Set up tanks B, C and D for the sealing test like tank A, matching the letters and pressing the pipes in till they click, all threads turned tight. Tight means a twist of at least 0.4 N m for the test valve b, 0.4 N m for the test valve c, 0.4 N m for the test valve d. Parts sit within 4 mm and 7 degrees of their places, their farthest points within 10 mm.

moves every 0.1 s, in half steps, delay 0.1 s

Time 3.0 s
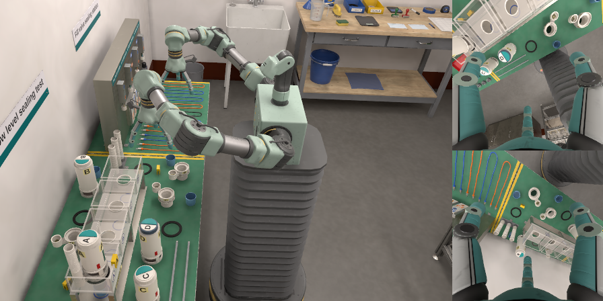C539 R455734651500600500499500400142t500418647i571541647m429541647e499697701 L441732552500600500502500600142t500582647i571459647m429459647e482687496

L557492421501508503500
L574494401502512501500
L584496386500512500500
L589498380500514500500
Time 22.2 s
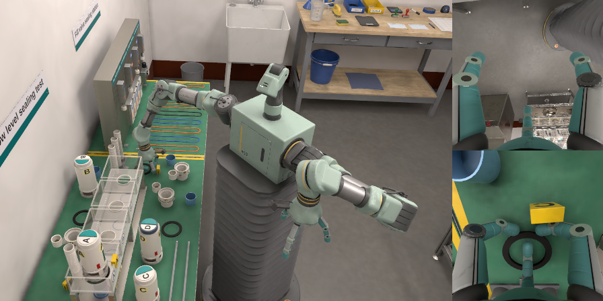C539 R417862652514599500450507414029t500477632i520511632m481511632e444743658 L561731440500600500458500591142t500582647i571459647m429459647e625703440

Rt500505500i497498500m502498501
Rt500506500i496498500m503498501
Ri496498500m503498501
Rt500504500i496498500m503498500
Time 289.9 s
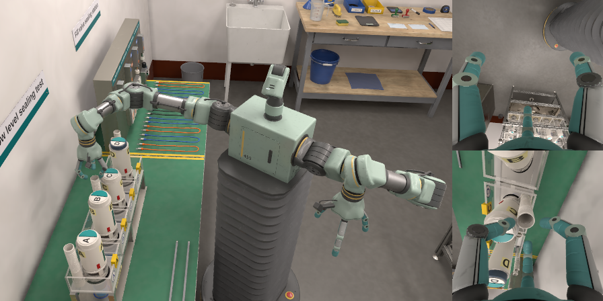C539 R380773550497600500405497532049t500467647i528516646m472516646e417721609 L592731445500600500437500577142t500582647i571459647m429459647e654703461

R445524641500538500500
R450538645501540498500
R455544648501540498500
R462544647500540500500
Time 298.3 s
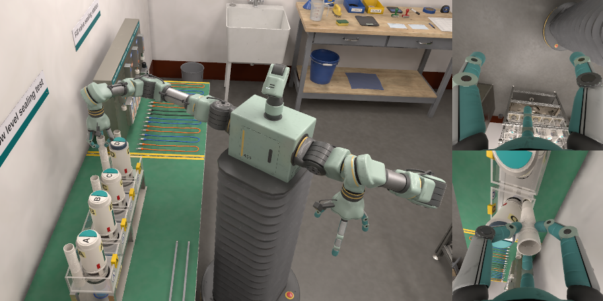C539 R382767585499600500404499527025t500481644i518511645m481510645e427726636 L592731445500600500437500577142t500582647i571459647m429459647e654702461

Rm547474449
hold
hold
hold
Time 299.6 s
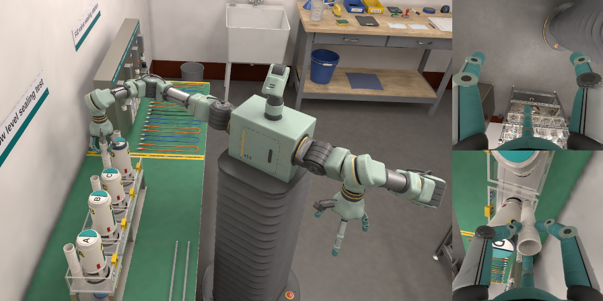C539 R383775587498600501404498527025t500481644i518511645m481511645e429727639 L592731445500600500437500577142t500582647i571459647m429459647e654702461

R499536506
R501528503
R504522500
R505518498
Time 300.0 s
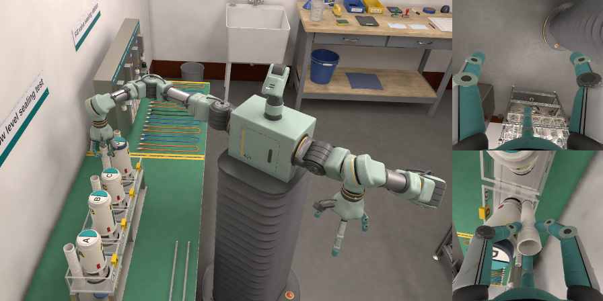C539 R382781587498600501404498527025t500481644i518511645m481511645e430728640 L592731445500600500437500577142t500582647i571459647m429459647e654702461

R506516497
R508516493
R506516492501500498500
R502518492504500497500
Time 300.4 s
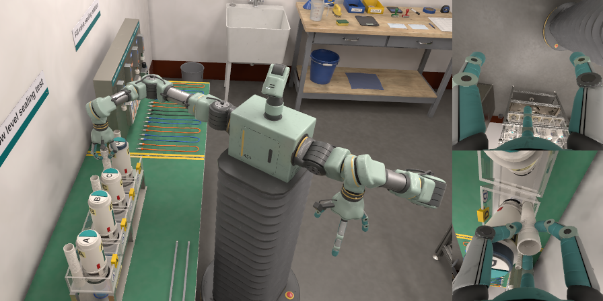C539 R383784587498600501404498527025t500481644i518511645m481511645e430728640 L592731445500600500437500577142t500582647i571459647m429459647e654702461

R497518492505500496500t500538472i454474449m546474448
R495518493505500496500
R495520493505500494500
R496526495
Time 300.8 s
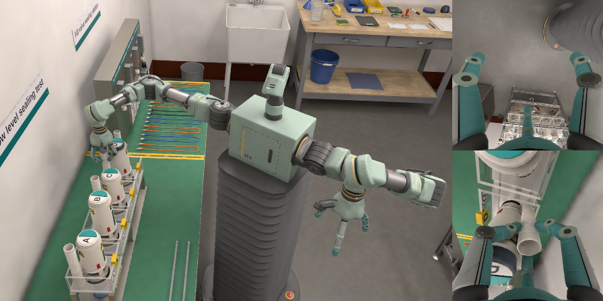C539 R383786585499600503404499527025t500481644i518511645m482511645e428728638 L592731445500600500437500577142t500582647i571459647m429459647e654702461

R496530498504500493500
R496532503503500495500t500539469i454473450m545473451
R497532505
hold
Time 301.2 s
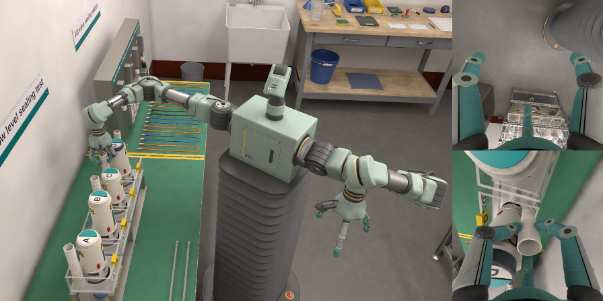C539 R382787583501600505404500527025t500481644i519511644m482511644e427728635 L593731445500600500437500577142t500582647i571459647m429459647e654702461

hold
R503526511
R509516514498500499500
R513504518496500503500
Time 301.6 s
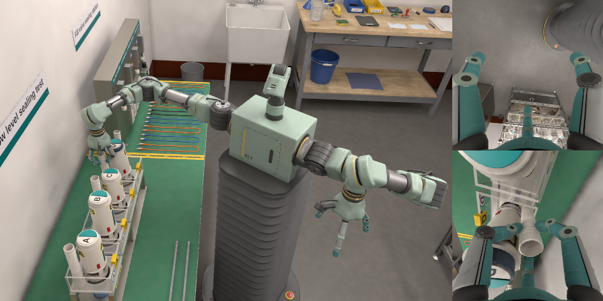C539 R381787583501600505404500527025t500483643i519512645m482512644e426728634 L593731445500600500437500577142t500582647i571459647m429459647e654702461

R516496522494500503500
R516488522493500505500
R514484516
R511480510
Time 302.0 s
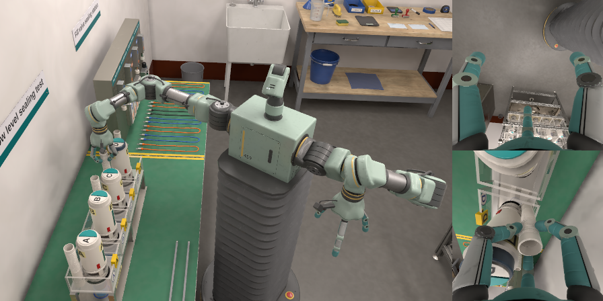C539 R383786586499600502404498527025t500482643i519511645m482512644e429728638 L592731445500600500437500577142t500582647i571459647m429459647e654702461

hold
hold
hold
hold
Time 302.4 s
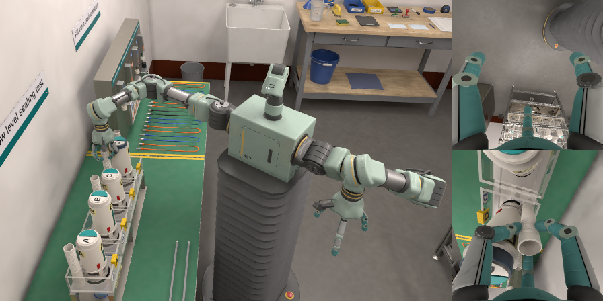C539 R384785586498600501404498527025t500482644i519511645m482511644e430728640 L592731445500600500437500577142t500582647i571459647m429459647e654702461

hold
R502494501
hold
hold
hold
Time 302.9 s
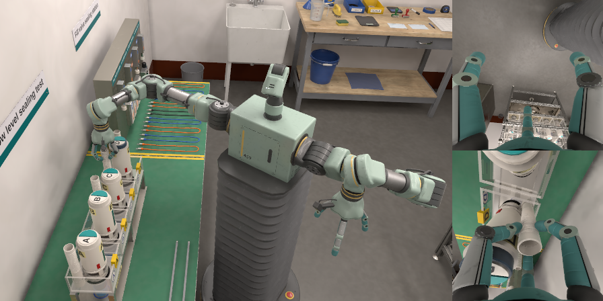C539 R383785586498600501404498527025t500482644i519511645m482511644e430728640 L592731445500600500437500577142t500582647i571459647m429459647e654702461

R502498501
R504500502
R504504502
R504504502t500531479i461477466m539477466
Rt500512494i484491492m516491492
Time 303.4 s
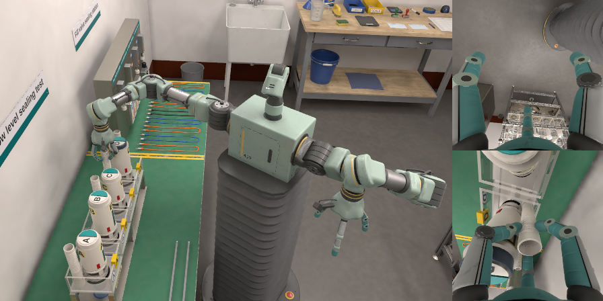C539 R383785586498600501404498527025t500482644i519511645m482511644e430728640 L592731445500600500437500577142t500582647i571459647m429459647e654702461

Rt500499500i500500501m500500501
Rt500498500i501501500m499501500
Rt500498500i502501500m498501500
Rt500497499i502502499m497501499
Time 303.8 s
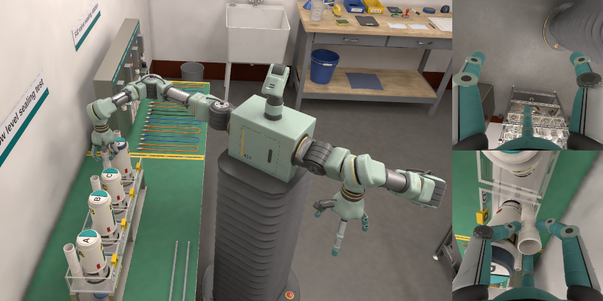C539 R383786586498600501404498527031t500479644i521512646m480513646e430728640 L592731445500600500437500577142t500582647i571459647m429459647e654702461

Rt500493501i504503500m495502500
Rt500493502i504503501m495502501
Rt500494502
Ri502501501
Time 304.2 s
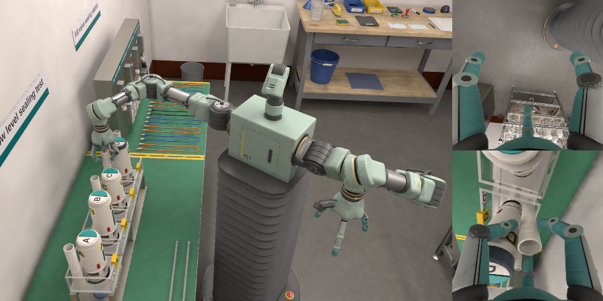C539 R383786586498600501404498527041t500472645i525515646m475515646e430728640 L592731445500600500437500577142t500582647i571459647m429459647e654702461

R502494501t500498501
R502478501m499500500
R502456501
R502424505500502500500
R502400514500504500500t500498500i502501500m498501500
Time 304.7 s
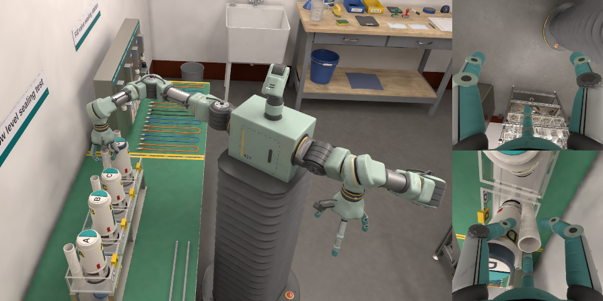C539 R383784586498600501404498527045t500469647i526515647m474515646e430728640 L592731445500600500437500577142t500582647i571459647m429459647e654702461

R498394546502512501500
R495406583503522504500t500498500i502501500
R492434615503532504500e527504539
R491462635505536503500e536510548
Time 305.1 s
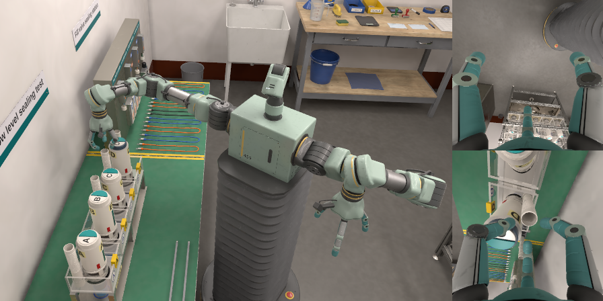C539 R383769591498600501405497532049t500468647i528516647m472516646e431727641 L592731445500600500437500577142t500582647i571459647m429459647e654702461

R490496641505538503500e540518548 Le498498499
R489522638505538503500e541520546
R488548631505536503500e542524544
R489568625504534500500e542530540
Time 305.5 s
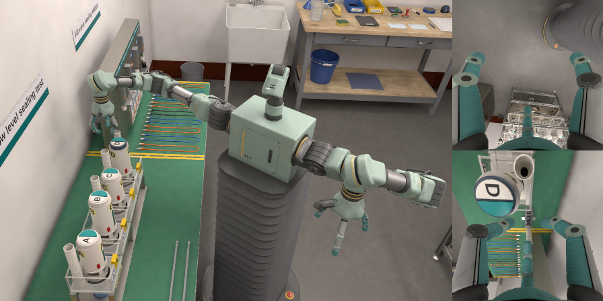C539 R381766612497600504413495549050t500467647i528517647m472516646e437729649 L592731445500600500437500577142t500582647i571459647m429459647e654702461

R491578622504532500500
R492582620504532502500
R492582620505532503500
R492582620505532503500
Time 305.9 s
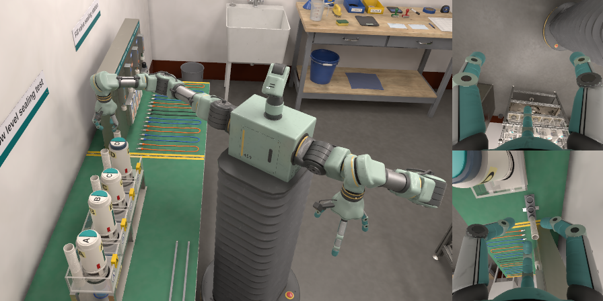C539 R379777631498600507423494564050t500467647i528517647m472516646e443733655 L592731445500600500437500577142t500582647i571459647m429459647e654702461

R491582622505532503500e516530513
R491582622505532503500e514532507
R492584620506532501500e503528499
R492580615506532501500e493524492
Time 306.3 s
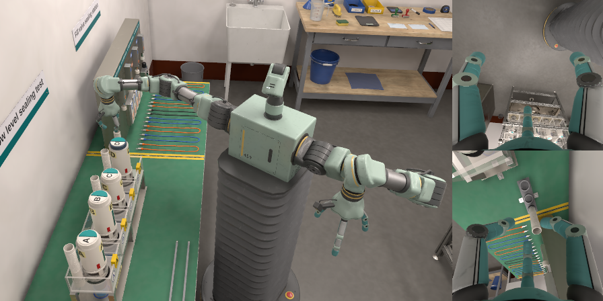C539 R377790649498600509436492576050t500467647i528517647m472516646e446738657 L592731445500600500437500577142t500582647i571459647m429459647e654702461

R494568598504526500500
R495552579504520502500
R497532553502514501500
R500518534
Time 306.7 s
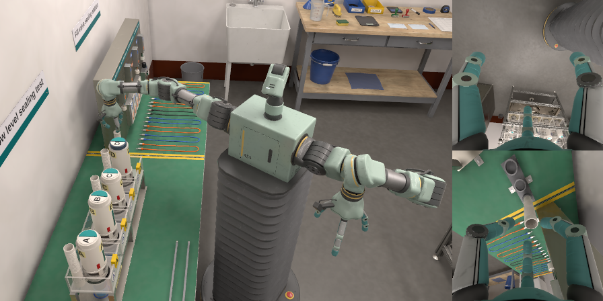C539 R375802665500599512448490585050t500467647i528517647m472516646e445741656 L592731445500600500437500577142t500582647i571459647m429459647e654702461

hold
R503502508
hold
hold
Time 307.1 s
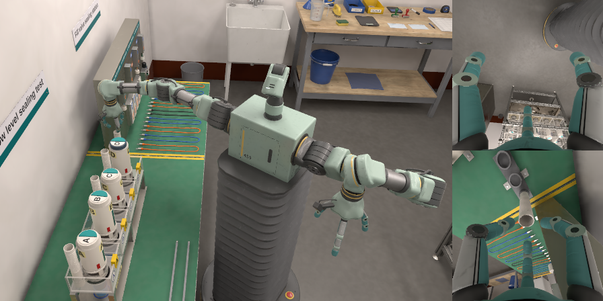C539 R375805669501599512451490586050t500467647i528517647m472516646e444741655 L592731445500600500437500577142t500582647i571459647m429459647e654702461

hold
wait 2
R503516499
R503536499
R502558501501500503500
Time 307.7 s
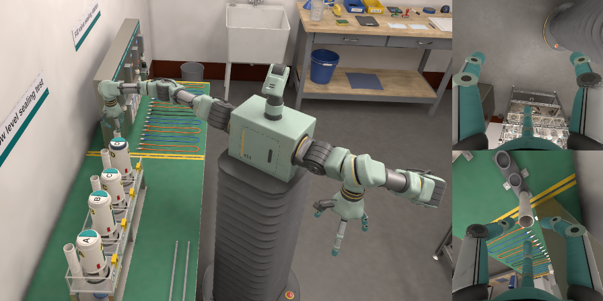C539 R375807669501599512451489586050t500467647i528517647m472516646e444742655 L592731445500600500437500577142t500582647i571459647m429459647e654702461

R502568501
R502566501
R502558501
R502540501
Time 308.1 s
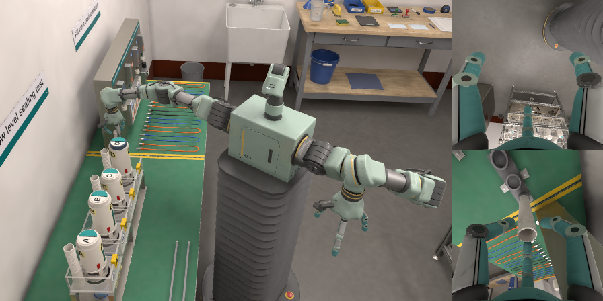C539 R374816669500599513451489586050t500467647i528517647m472516646e443744654 L592731445500600500437500577142t500582647i571459647m429459647e654702461

R502526501
hold
hold
hold
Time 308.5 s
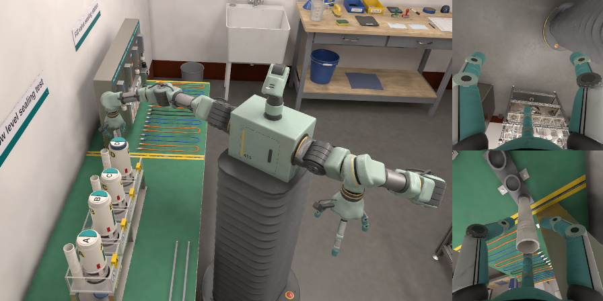C539 R374821669500599513451489586050t500467647i528517647m472516646e442745652 L592731445500600500437500577142t500582647i571459647m429459647e654702461

Rt500505500i496498500m503498500
Rt500512500i490494500m510494500
Rt500512500i490494500m510494500
Rt500502500i498499500m502499500
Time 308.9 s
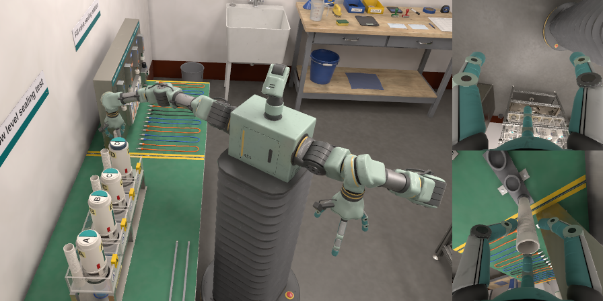C539 R374821669499599513451489586037t500475647i523514647m477513647e442745652 L592731445500600500437500577142t500582647i571459647m429459647e654702461

Rt500513494i484490492m516491492
Rt500529483i465479474m535480474
Rt500542469i454473451m546473452
Rt500542467i453473448m546473449
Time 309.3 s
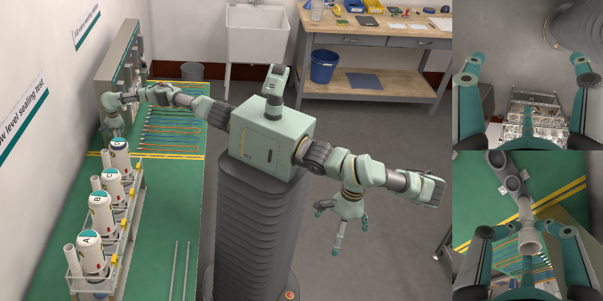C539 R374821669499599513451489586026t500480645i519511646m481511645e442745652 L592731445500600500437500577142t500582647i571459647m429459647e654702461

hold
Rt500540469
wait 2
R504482500e503500504
R502464496e503496506
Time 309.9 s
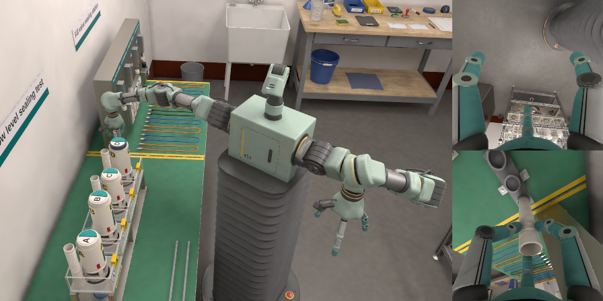C539 R374821669499599513451489586025t500481644i518511645m481511645e442745652 L592731445500600500437500577142t500582647i571459647m429459647e654702461

R498438481500498500500
R491418461500496500500
R481416427500490500500
R473420396500486500500
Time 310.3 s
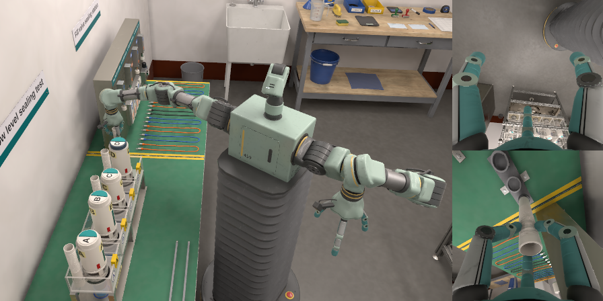C539 R374815667499599512450489586025t500481644i518511645m481511645e443744654 L592731445500600500437500577142t500582647i571459647m429459647e654702461

R469430373501484498500
R470436363501482498500e459468465
R472438359500482500500e457470462
R473438360500482500500e458472456
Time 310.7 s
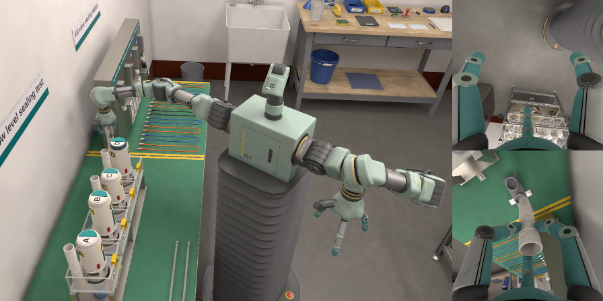C539 R369803650499599513444489582025t500481644i518511645m481511645e440738651 L592731445500600500437500577142t500582647i571459647m429459647e654702461

R478438360500482500500
R480436361500482500500m547474449
R483436358498482499500
R484438357498482499500
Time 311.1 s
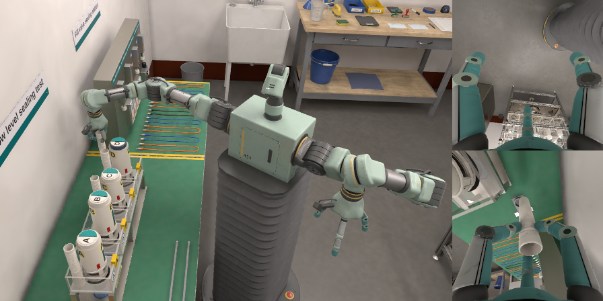C539 R365794629497599513436488576025t500481644i518511645m481511645e433734644 L592731445500600500437500577142t500582647i571459647m429459647e654702461

R489438357498480499500
R490438358500480500500
R495438358500480500500
R498438357500482500500
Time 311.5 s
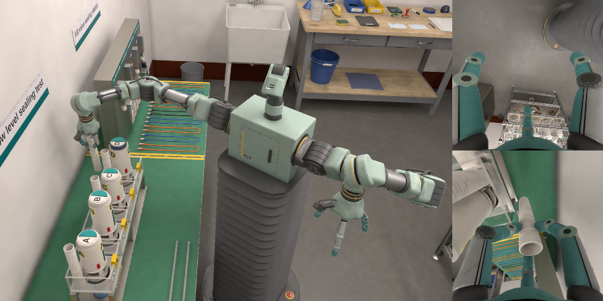C539 R362785607497599512429489569025t500481644i518511645m482511645e426727634 L592731445500600500437500577142t500582647i571459647m429459647e654702461

R502438357500482500500e465448412
R505438356500482500500
R507440355497480501500
R509444356497480501500
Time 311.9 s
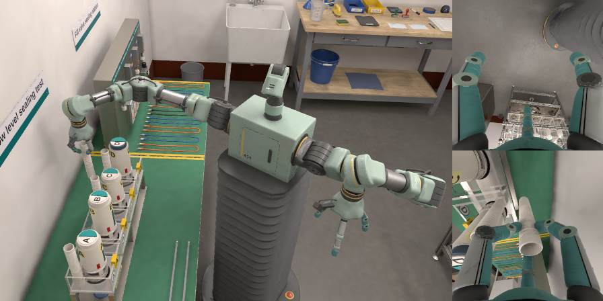C539 R362776585495599512422489562025t500481644i518511645m482511645e420720621 L592731445500600500437500577142t500582647i571459647m429459647e654702461

R515452354498480499500
R517458354500480500500
R524466350500480500500t500539470i453474448
R526470349500480500500
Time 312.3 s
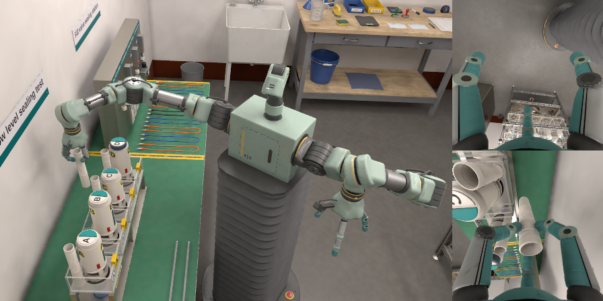C539 R363769562494599511416489553025t500481644i518511645m482511645e417713606 L592731445500600500437500577142t500582647i571459647m429459647e654702461

R531476349500480500500
R533480350499480502500
R534484351499480502500
R539484351499480502500
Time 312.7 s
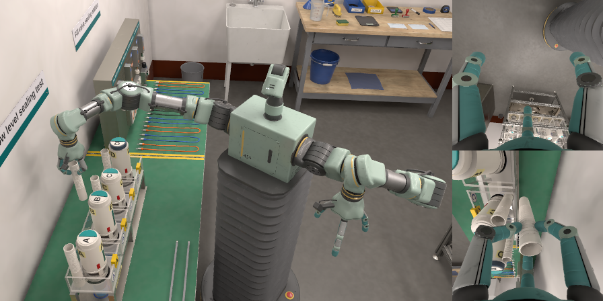C539 R367765539493599511411489544025t500481644i518511645m481511645e416709588 L592731445500600500437500577142t500582647i571459647m429459647e654702461

R541486352498480499500
R544486354500480500500
R547490362500480500500
R549498379500482500500
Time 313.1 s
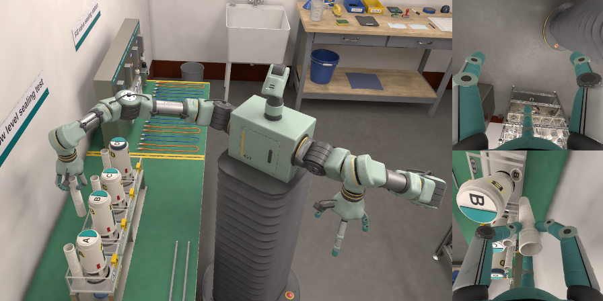C539 R373763516492599510407489534025t500481644i518511645m481511645e418708568 L592731445500600500437500577142t500582647i571459647m429459647e654702461

R543512421
R534524464
R522526496
R512522511
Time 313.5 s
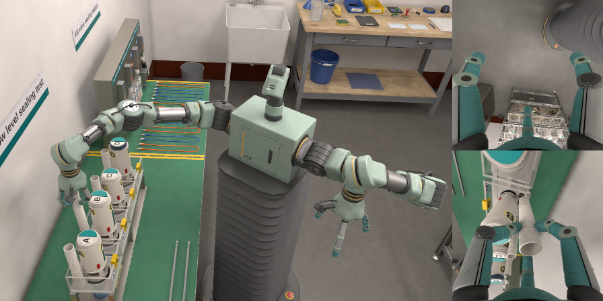C539 R380764500491599510404489527025t500481644i518511645m481511645e422709555 L593731444500600500437500577142t500582647i571459647m429459647e654702461

hold
hold
hold
hold
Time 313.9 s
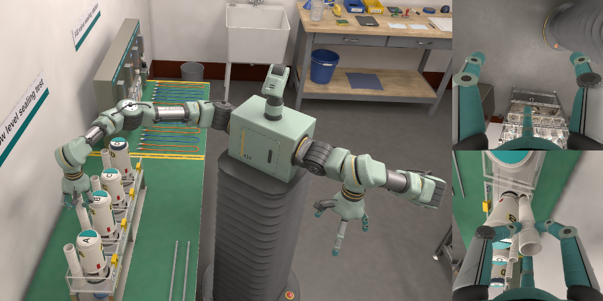C539 R381767501491599509404489527025t500481644i518511645m481511645e421710558 L592731445500600500437500577142t500582647i571459647m429459647e654702461

hold
hold
hold
Rt500538471i453474447m547474448
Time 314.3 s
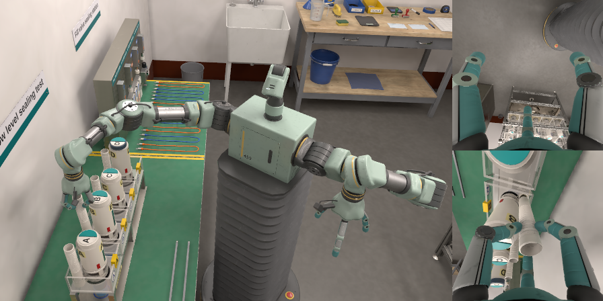C539 R381768501491599509404489527025t500481644i518511645m481511645e421710558 L592731445500600500437500577142t500582647i571459647m429459647e654702461

hold
R500498504
R499498506
hold
hold
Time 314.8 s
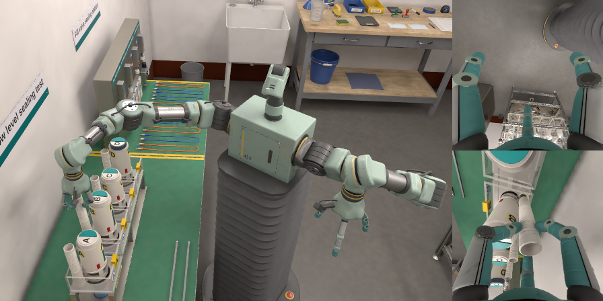C539 R381768501491599509404489527025t500481644i518512645m481511645e421710558 L592731445500600500437500577142t500582647i571459647m429459647e654702461

hold
hold
R508502506498498504500
R513510509497498505500
R513524509
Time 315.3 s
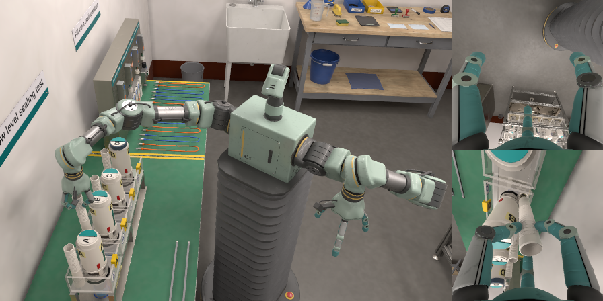C539 R381768502491599509404489527025t500481644i518512645m481511645e421710558 L592731445500600500437500577142t500582647i571459647m429459647e654702461

R509536509498500504500e494512511
R503544508
R497548510
R495548509
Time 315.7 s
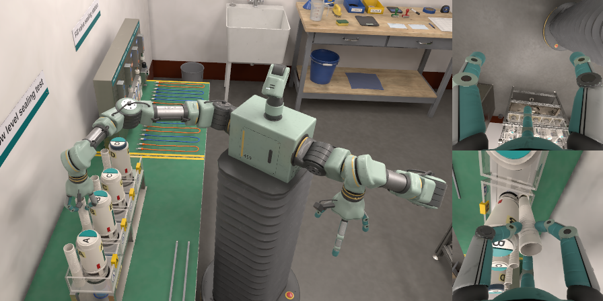C539 R382773503489599508404487527025t500481644i518512645m481511645e419711562 L592731445500600500437500577142t500582647i571459647m429459647e654702461

R495544509
R498536508
R500528504
R503522504
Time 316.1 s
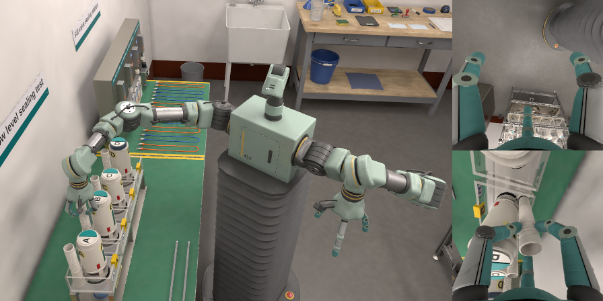C539 R381780503489599508404487527025t500481644i518512645m481511645e419714562 L592731445500600500437500577142t500582647i571459647m429459647e654702461

R504520500
R505516498
R507516495
R505516494501500498500
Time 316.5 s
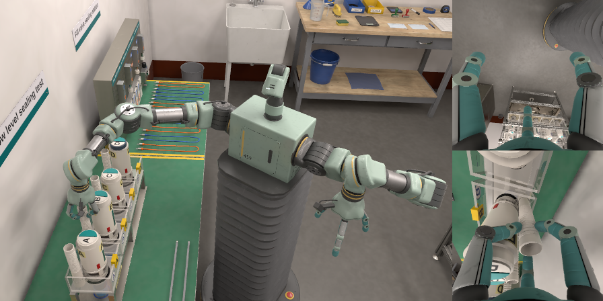C539 R382784503489599508405487527025t500481644i518512645m481511645e418716562 L592731445500600500437500577142t500582647i571459647m429459647e654702461

R501518494502500496500t500538473m547475448
R497518494505500496500
R495518493505500494500
R494522495505500494500
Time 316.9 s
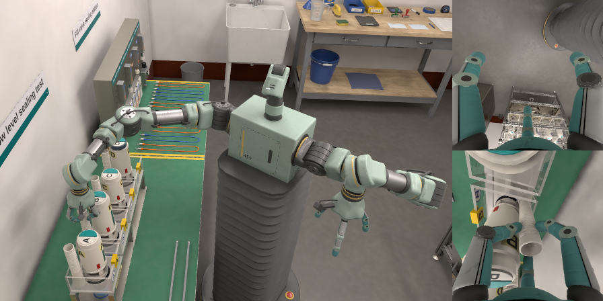C539 R382786502490599510404488526025t500482644i518512645m482512645e419718560 L592731445500600500437500577142t500582647i571459647m429459647e654702461

R496528495
R496532500503500495500
R496534503t500539469i454472449m545472451
R498534504503500495500
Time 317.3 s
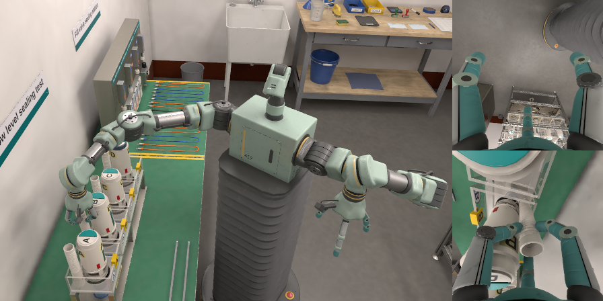C539 R381787500492599511404489526025t500483644i518512645m482513644e421720555 L593731445500600500437500577142t500582647i571459647m429459647e654702461

hold
hold
R502530505
R504520509500500500500
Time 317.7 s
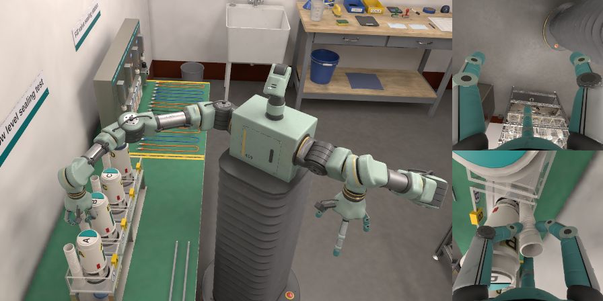C539 R381787500492599512404489526025t500483644i518512645m482513644e421721553 L593731445500600500437500577142t500582647i571459647m429459647e654702461

R509510514496500503500
R511500517493500505500
R515492519493500505500
R513486518
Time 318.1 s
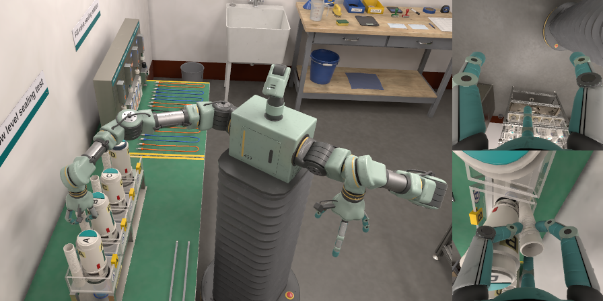C539 R381787501490599510404488526025t500483644i519512645m482512644e420720556 L592731444500600500437500577142t500582647i571459647m429459647e654702461

R509482514496500503500
R505482507
hold
hold
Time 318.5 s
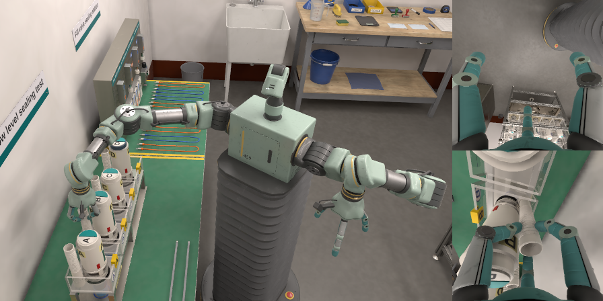C539 R382785502489599508404487526025t500482644i518512645m481511644e418718562 L592731445500600500437500577142t500582647i571459647m429459647e654702461

hold
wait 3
R503498504
hold
R504502502
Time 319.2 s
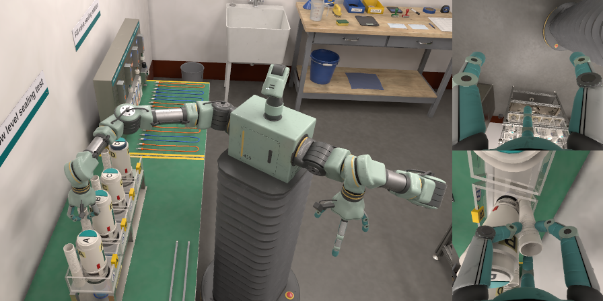C539 R382785502489599508404487526025t500482644i518512645m481511644e418717562 L592731445500600500437500577142t500582647i571459647m429459647e654702461

R504502502t500532479i461476466m539477467
Rt500512494i484490492m516491492
Rt500499500i500500501m500500501
R501496503t500499500i501501500m499501500
